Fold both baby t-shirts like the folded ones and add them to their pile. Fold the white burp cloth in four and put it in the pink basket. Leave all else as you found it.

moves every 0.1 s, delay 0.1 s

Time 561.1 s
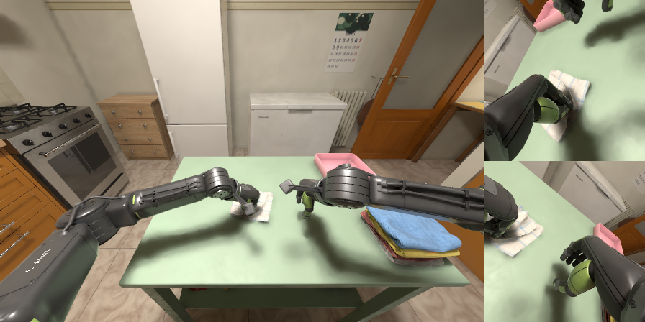C535 R546601333500600500510500599039t515520624i521573625m504574625r488574621l472576609e617553282 L505620344500600499426500433000t513450621i522452625m503452625r487453621l472451609e414580306

hold
Lm502513492
hold
hold
hold
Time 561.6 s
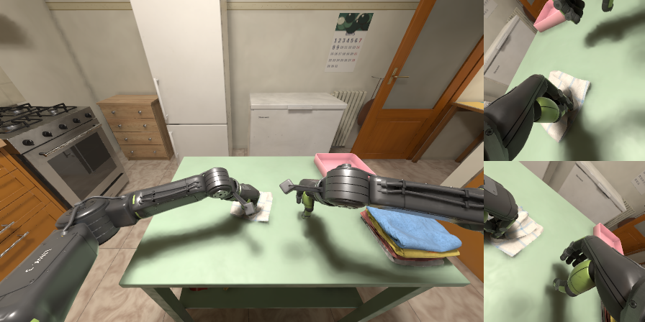C535 R546601333500600500510500599039t515520624i521573625m504574625r488574621l472576609e617553282 L505620344500600499426500433000t513448621i522451625m503452625r487453621l472451609e414580306

Lm503512493
hold
Lt507473482
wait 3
L499495499
L499491499501500500500
L498486499
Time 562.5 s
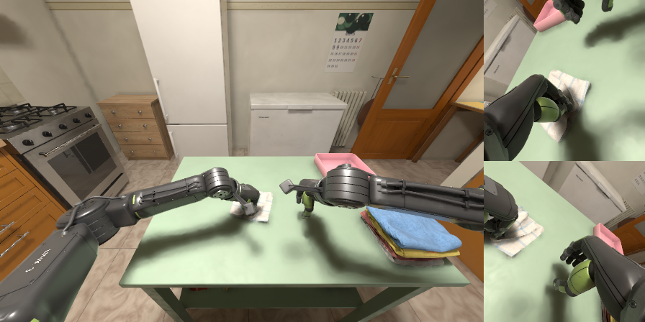C535 R546601333500600500510500599039t515520624i521573625m504574625r488574621l472576609e617553282 L505620344500600499426500433000t513446620i522453624m502453625r487453621l472451609e414580306

L498483499
L496481499
L493483499
L489484499
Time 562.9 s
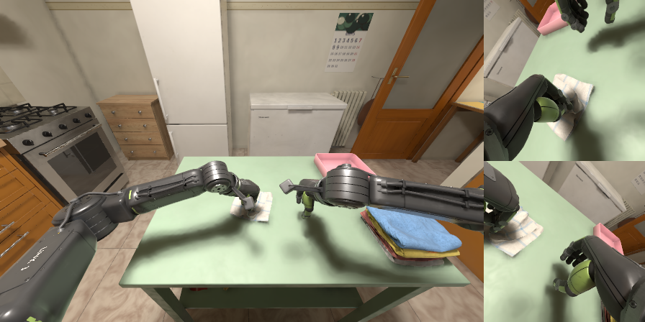C535 R546601333500600500510500599039t515520624i521573625m504574625r488574621l472576609e617553282 L504613344500600500426500433000t513446620i522453624m502453625r487453621l472451609e414577307

L488486499t502506503i499500500m502499499r500496500l500496500
L489489499
L492493499
L495496499t503496499i498507497m501503498
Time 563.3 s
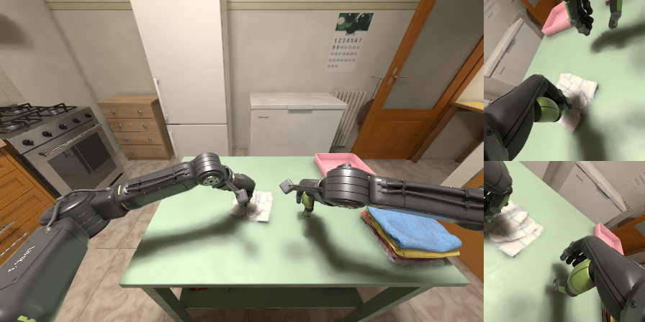C535 R546601333500600500510500599039t515520624i521573625m504574625r488574621l472576609e617553282 L500608344500600500426500433000t514447621i522450625m503450626r487451621l472449609e410574306

Lt502496497i499507497
Lt501501499i500504499m500502499
Lt500507501i500501500m500501500
Lt499509502i500499501m499500500
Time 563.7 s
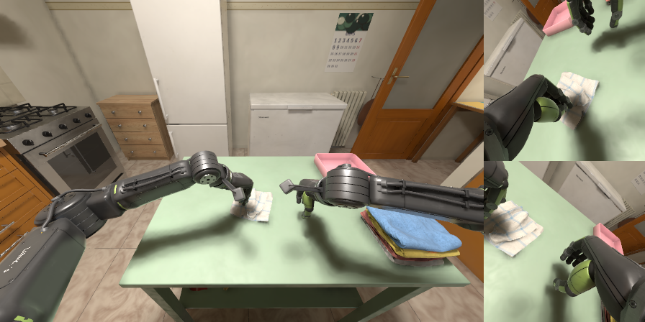C535 R546601333500600500510500599039t515520624i521573625m504574625r488574621l472576609e617553282 L499607344500600500426500433000t514447620i523450625m504450626r487449621l472447609e409574306

R499499499 Lt499508501i501499500
R494500501500501500500 L498497499t498512502i502495502m500495501r500496501l500496501e498495500
R487502504499502500500 L495494499t498522503i502484504m499486502r500491500l500490501
R479504507499504500500 L489491498t498530502i503476504m499477502r500479501l499483501
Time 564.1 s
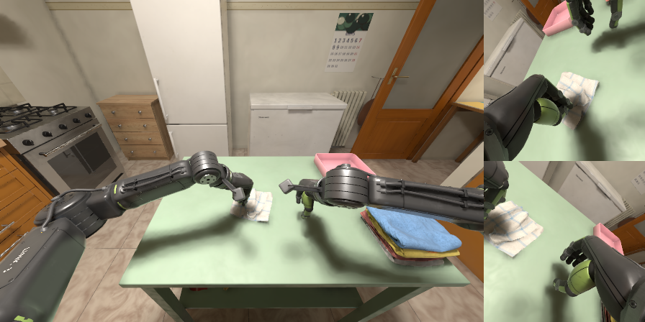C535 R545602333500600500511500599039t515520624i521573625m504574625r488574621l472576609e616553283 L499607344500600500426500433000t514451619i523452625m503451625r487449622l472447609e409573306

R472506509499505500500 L485490498t498527501i501476502m500480500r501484500l500482500
R468507510500507500500 L480489497t500514500i500485500m501487499
R469509511500508500500 L475490497t501505501i499491499r500494499l501493499
R473510510499506500500 L471491497500499500500i498493499
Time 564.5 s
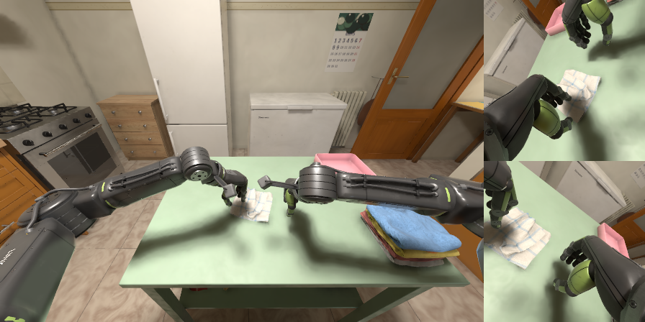C535 R535605337500600499518501598039t515520624i521573625m504574625r488574621l472576609e605554294 L493603343500600500426500433035t511480621i525430629m503428626r488430622l472427610e404571303

R478511509 L468494497t502500501i498495498
R483511507 L467496497500498500500i498497498m501500499
R487510505 L466497498t501499501i499502498
R490509504 L467498498500499501500t501499501
